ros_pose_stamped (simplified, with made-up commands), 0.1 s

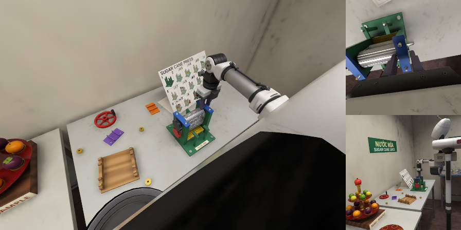R 541 -451 192, 1 -1 -100, 1 -100 1, 35. Base. Head -34 49. Camera 235 -44 665, 55 -37 -75, -56 -83 0
pose: {position: {x: 0.5414, y: -0.4506, z: 0.1924}, orientation: {x: 1.000, y: 0.004, z: 0.006, w: 0.003}}
gripper: {position: 0.0353}
base: {forward: 0.0000, left: 0.0000, turn_left: 0.000}
head: {pan: -0.599, tilt: 0.850}

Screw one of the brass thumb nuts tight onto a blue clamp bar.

pose: {position: {x: 0.5414, y: -0.4506, z: 0.2044}, orientation: {x: 1.000, y: 0.004, z: 0.007, w: 0.003}}
base: {forward: -0.0001, left: -0.0002, turn_left: 0.000}
